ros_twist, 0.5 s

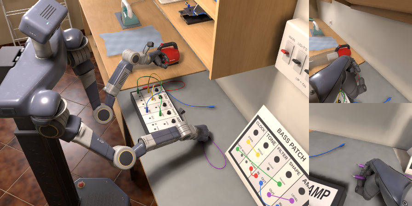R 637 84 846, -13 47 -87, 96 28 0, 2, tips 18 34 106, 19 60 108, 6 43 75, -10 40 66, -21 39 60. L 504 366 1072, 78 -6 -62, -8 -100 0, 9, tips 18 -30 106, 18 -64 107, 6 -43 74, -10 -40 66, -21 -39 59. Base. Camera 490 -1014 2053, -4 74 -67, 100 2 -3

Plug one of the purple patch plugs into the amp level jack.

right_twist: {linear: {x: 0.000, y: 0.000, z: 0.000}, angular: {x: 0.00, y: 0.00, z: 0.00}}
right_gripper: {position: 0.000}
right_thumb: {thumb_x: 0.004, thumb_y: 0.037, thumb_z: -0.024}
right_index: {index_x: 0.007, index_y: -0.040, index_z: -0.026}
right_middle: {middle_x: 0.000, middle_y: 0.000, middle_z: -0.006}
right_ring: {ring_x: 0.000, ring_y: 0.000, ring_z: -0.006}
right_little: {little_x: 0.002, little_y: 0.000, little_z: -0.006}
left_twist: {linear: {x: 0.000, y: 0.000, z: 0.000}, angular: {x: 0.00, y: 0.00, z: 0.00}}
left_gripper: {position: 0.009}
left_thumb: {thumb_x: 0.000, thumb_y: 0.000, thumb_z: 0.000}
left_index: {index_x: 0.000, index_y: 0.000, index_z: 0.000}
left_middle: {middle_x: 0.000, middle_y: 0.000, middle_z: 0.000}
left_ring: {ring_x: 0.000, ring_y: 0.000, ring_z: 0.000}
left_little: {little_x: 0.000, little_y: 0.000, little_z: 0.000}
cmd_vel: {linear: {x: 0.000, y: 0.000}, angular: {z: 0.000}}
